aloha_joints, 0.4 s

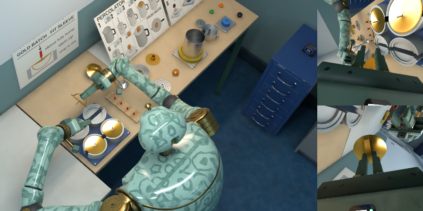R joints 50 23 -18 87 123 -89 15, 586 -86 956, 14 96 -26, -67 28 68, 12. L joints 75 39 -64 107 124 -64 42, 483 5 956, -6 -85 -52, 45 44 -78, 24. Torso joints 238. Base. Camera -170 637 2559, 26 -48 -84, -76 -64 13
[1.308, 0.675, -1.118, 1.862, 2.159, -1.112, 0.726, 0.22, 0.876, 0.394, -0.322, 1.526, 2.147, -1.556, 0.262, 0.11, 0.238, 0.000, 0.000, 0.000]

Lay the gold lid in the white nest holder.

[1.003, 0.730, -0.824, 1.767, 2.544, -1.050, 0.314, 0.22, 0.628, 0.270, -0.229, 1.785, 2.133, -1.359, 0.240, 0.00, 0.238, 0.000, 0.000, 0.000]
